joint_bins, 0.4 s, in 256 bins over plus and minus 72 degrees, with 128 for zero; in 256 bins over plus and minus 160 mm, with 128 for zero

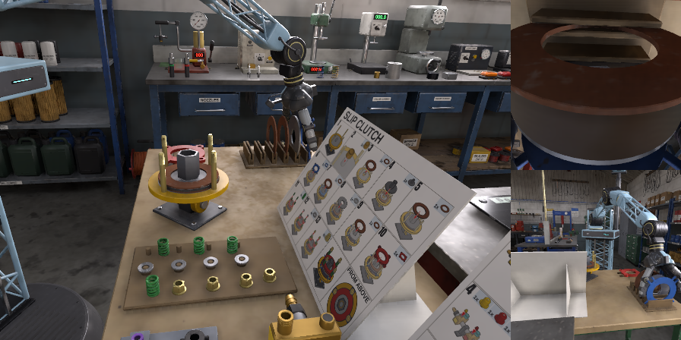R joints -31 68 13 56 -17 40 -71, 838 577 928, 23 18 -96, -45 89 6, 152, tips 0 -90 176, 30 123 158, 0 88 178, -30 125 157. Torso joints 622. Base. Camera 991 -570 1308, -24 88 -41, 96 28 4

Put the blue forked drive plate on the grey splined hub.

128 128 128 128 128 128 128 229 128 137 128 128 128 128 128 119 128 128 128 128 128 128 128 128
